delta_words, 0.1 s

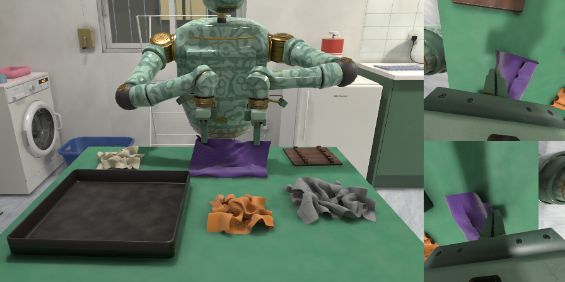R -28 397 1067, -1 100 1, 6 -1 100, 2. L 152 401 1050, 0 100 0, -7 0 -100, 2. Base. Camera 479, 0 36 93, 100 1 0

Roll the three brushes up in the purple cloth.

R left 1 up 13 near 20 tipaway 0 open 1 L right 1 up 11 near 18 tipaway 0 close 1 B500500500
